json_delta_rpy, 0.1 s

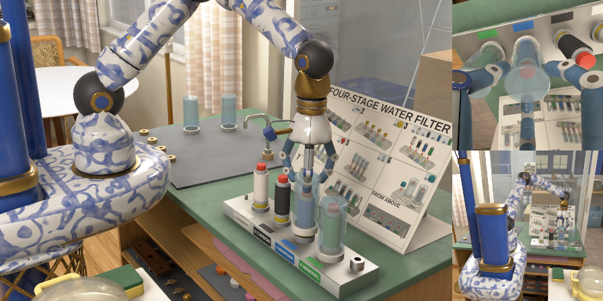R 351 -377 176, 0 0 -100, 67 74 0, 48, tips 0 -32 146, 27 15 147, -28 16 146. Base. Camera -338 -1121 659, 51 77 -38, 83 -55 -1

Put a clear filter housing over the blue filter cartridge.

{"arm": {"grip": 0.23}}
